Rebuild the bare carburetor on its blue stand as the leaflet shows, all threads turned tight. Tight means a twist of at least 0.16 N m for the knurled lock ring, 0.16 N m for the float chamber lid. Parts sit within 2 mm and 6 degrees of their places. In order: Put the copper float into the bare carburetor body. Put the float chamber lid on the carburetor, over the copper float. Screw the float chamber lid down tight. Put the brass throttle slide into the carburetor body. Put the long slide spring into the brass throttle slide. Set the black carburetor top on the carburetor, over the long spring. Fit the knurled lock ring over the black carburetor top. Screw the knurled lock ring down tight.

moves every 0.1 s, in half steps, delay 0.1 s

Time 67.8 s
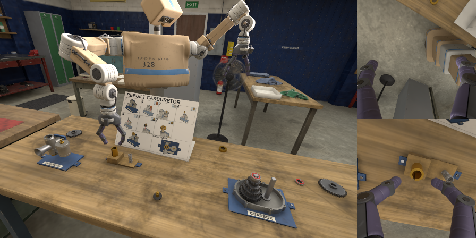C526 R432612407500600500600500497050t500466646i500533647e393515435 L584539478500600500404500474126t500575646i500426647e588463533

R498532502
R497526504
R497518504
hold
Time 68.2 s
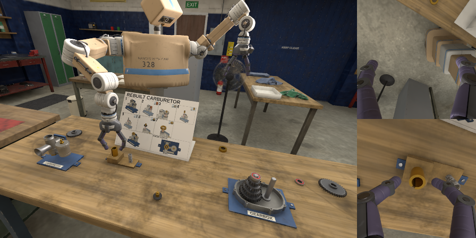C526 R432619407500600500600500497050t500466646i500533647e395520435 L584539478500600500404500474126t500575646i500426647e588463533

R500500502
hold
hold
Rt500506500i500495500
hold
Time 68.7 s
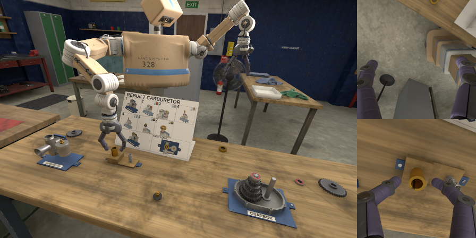C526 R432619407500600500600500497050t500466646i500533647e395521435 L584539478500600500404500474126t500575646i500426647e588463533

Rt500506500i500495500
Rt500506500i500495500
Rt500506500i500495500
Rt500506500i500495500
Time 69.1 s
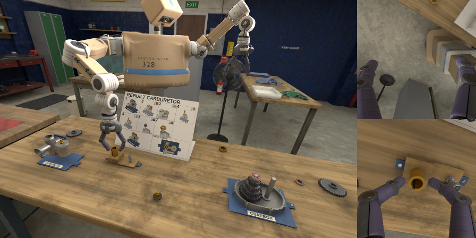C526 R432619407500600500600500497036t500474647i500527647e395521435 L584539478500600500404500474126t500575646i500426647e588463533

Rt500506500i500495500
Rt500506500i500495500
Rt500506500i500495500
Rt500502499i500498499
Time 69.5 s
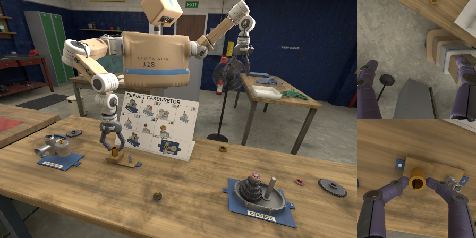C526 R432619407500600500600500497025t500481647i500522647e395521435 L584539478500600500404500474126t500575646i500426647e588463533

Rt500506497i500491497
Rt500511495i500483494
R497494504t500514494i500479492
R497476504t500513495
R498452502500502500500
